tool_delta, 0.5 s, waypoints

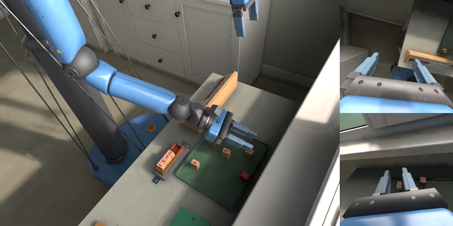R 130 649 419, 85 36 -39, -42 2 -91, 34. L 188 508 796, 14 99 -9, -57 1 -82, 94. Base. Camera 737, -12 75 65, 99 16 0

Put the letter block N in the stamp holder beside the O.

R494447499550497454500 L500500500 B500500500
